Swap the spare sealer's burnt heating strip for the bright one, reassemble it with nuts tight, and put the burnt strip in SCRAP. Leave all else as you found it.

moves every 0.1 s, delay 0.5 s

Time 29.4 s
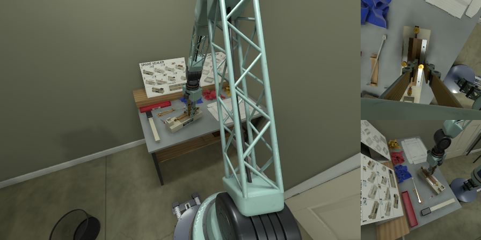C545 R523672440500600499561499421022e531488377

R510500513
R521499519
R520500513
R509500501
R491500488
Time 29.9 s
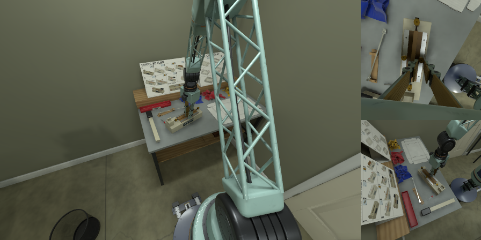C545 R517672436501600501561500421022e526486375

R479500482
R480500488
R492500501
R509500513
R521500518
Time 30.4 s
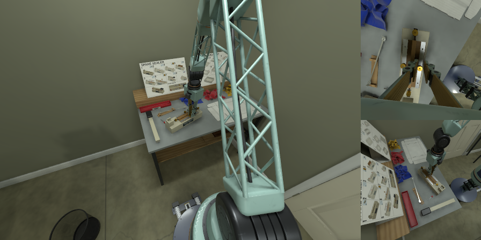C545 R522672438499600500561500421022e530487377

R520500512
R509500500
R491500487
R479500483
R480500488
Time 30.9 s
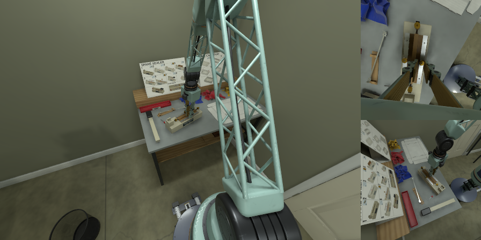C545 R521672439501600500561500421022e529487377

R492500500
R510500513
R521500519
R519500512
R508500500
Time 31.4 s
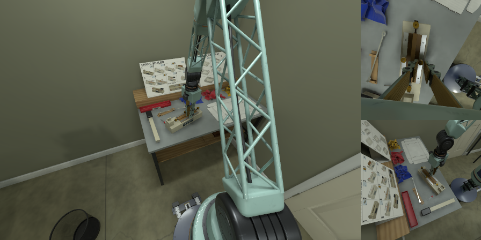C545 R517671435500600501561500421022e527485375

R491500487
R479500482
R481500488
R492500501
R509501514
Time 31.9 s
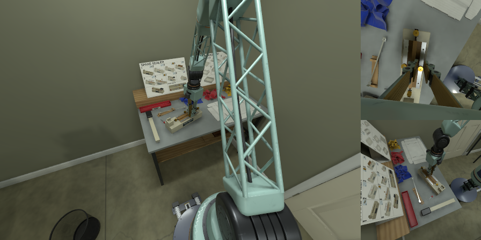C545 R523671440500600499561500421022e531487377

R521500518
R520500513
R509500501
R496500493
R489499492
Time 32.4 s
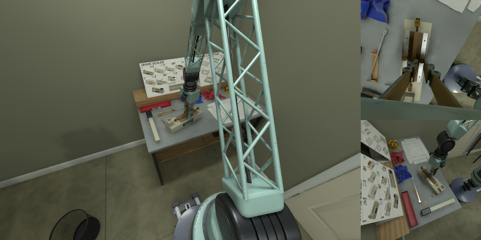C545 R519671437501600500561500421023e528486376

R490499495
hold
hold
hold
R500500500500500500488
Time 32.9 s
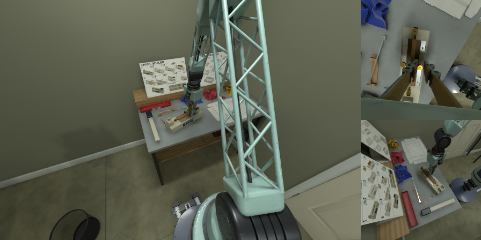C545 R521671438500600500561500421022e530486376

hold
hold
hold
hold
hold
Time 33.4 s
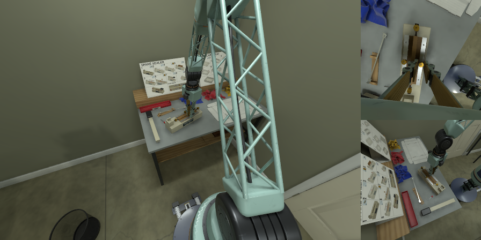C545 R520671438500600500561500421022e529486376

R500499500
R500497500
R500496500
hold
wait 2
R500497500
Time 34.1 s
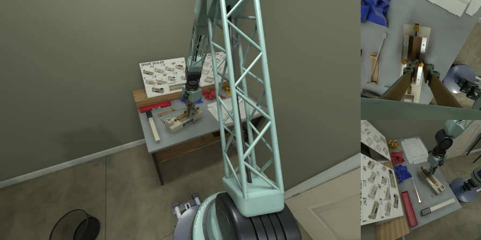C545 R520671438500600500561500421018e529486376

R500493500
R501488500
R505485503
R514487511
R524492520
R533498529
